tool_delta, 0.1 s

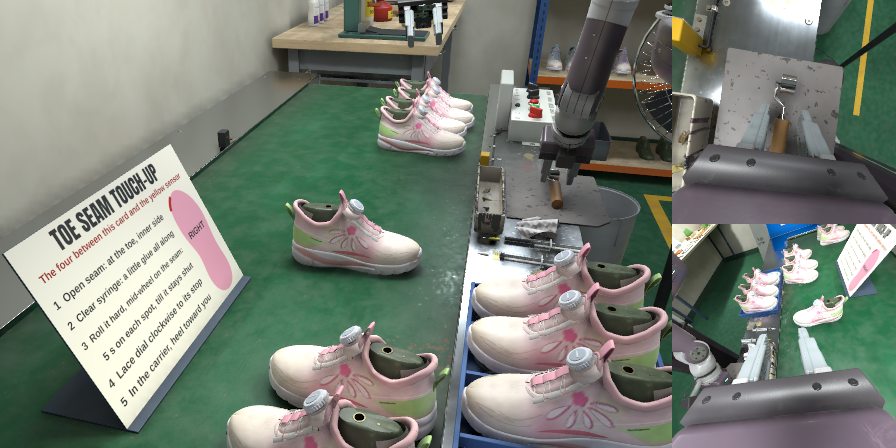R 165 195 1138, -4 50 -87, -99 11 11, 40. L 458 473 1133, 12 87 48, 96 1 -27, 40. Base. Camera 512, 0 46 89, 100 0 0

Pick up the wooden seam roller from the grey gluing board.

L497500505 B500500500
